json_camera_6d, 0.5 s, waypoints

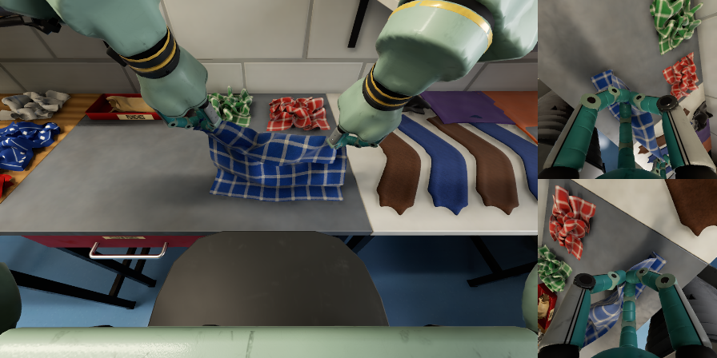R 153 -80 402, 3 21 98, -1 98 -21, 0, tips 0 -10 143, 7 2 142, -3 5 141. L -127 -110 381, 3 21 98, -2 -98 21, 0, tips 0 7 144, 8 2 142, -6 -7 143. Base. Head 0 52. Camera 1207, 0 -62 -79
{"right": {"position": [0.153, -0.080, 0.402], "rotation": [0.999, 0.004, -0.032, -0.011, 0.977, -0.211], "gripper": 0.000, "thumb": [0.000, -0.010, 0.143], "index": [0.007, 0.002, 0.142], "middle": [-0.003, 0.005, 0.141]}, "left": {"position": [-0.127, -0.110, 0.381], "rotation": [-0.999, 0.030, 0.026, -0.024, -0.977, 0.214], "gripper": 0.000, "thumb": [0.000, 0.007, 0.144], "index": [0.008, 0.002, 0.142], "middle": [-0.006, -0.007, 0.143]}, "base": [0.000, 0.000, 0.000], "head": [-0.001, 0.899]}

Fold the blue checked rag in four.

{"right": {"position": [0.153, -0.083, 0.456], "rotation": [1.000, -0.012, -0.022, 0.005, 0.952, -0.306], "gripper": 0.017, "thumb": [0.000, 0.010, 0.130], "index": [-0.016, -0.010, 0.122], "middle": [0.017, -0.010, 0.123]}, "left": {"position": [-0.127, -0.113, 0.446], "rotation": [-1.000, 0.015, 0.026, -0.007, -0.953, 0.302], "gripper": 0.021, "thumb": [0.000, -0.013, 0.130], "index": [-0.019, 0.011, 0.121], "middle": [0.018, 0.011, 0.121]}, "base": [0.000, 0.000, 0.000], "head": [-0.001, 0.898]}
